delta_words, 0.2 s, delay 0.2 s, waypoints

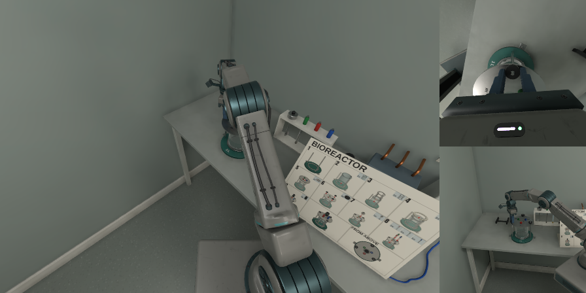R 34 553 713, 1 100 0, 33 0 94, 29. Base. Camera 734, 0 74 67, 100 0 0

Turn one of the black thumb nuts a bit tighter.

R up 3 away 1 tipaway 0 open 13 B500500500
